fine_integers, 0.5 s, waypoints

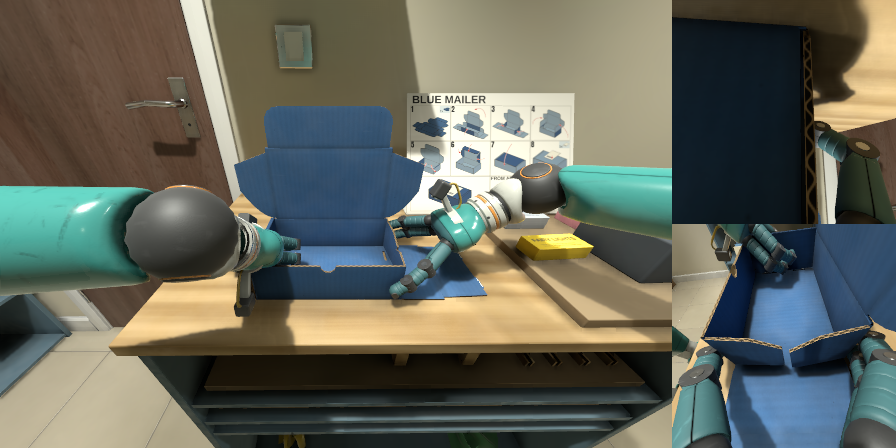R 493 -92 30, -2 85 -52, 100 0 -5, 126, tips 0 -73 146, 12 79 143, -12 77 145. L 514 117 22, 74 1 -67, -1 100 1, 5, tips 0 12 127, 12 -10 128, -12 -9 129. Base. Head 0 31. Camera 196 0 278, 85 0 -52, 0 -100 0
49324,-9185,2951,-16145,-15708,-8515,12610,0,-7330,14576,1151,7854,14311,-1152,7710,14477,51389,11678,2239,-59,23114,125,454,0,1219,12707,1152,-963,12783,-1152,-925,12929,0,0,0,-17,5491

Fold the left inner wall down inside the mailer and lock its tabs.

49446,-9195,2924,-16199,-15638,-8468,12155,0,-7170,14667,1152,8072,14197,-1151,7072,14759,51311,11869,-113,-142,23181,326,0,0,744,12552,1152,-704,12702,-1151,-267,12705,-8,-11,-2,4,5483
